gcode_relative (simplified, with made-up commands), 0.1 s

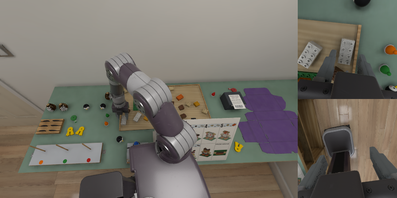R 305 -166 239, 0 0 -100, 0 -100 0, 94. L -157 478 63, -4 -20 -98, -98 18 0, 48. Base. Head 81 57. Camera -50 72 868, 9 54 -84, 99 -16 0

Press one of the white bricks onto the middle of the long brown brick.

T1 G91 G1 X0.2 Y-0.3 Z-0.1
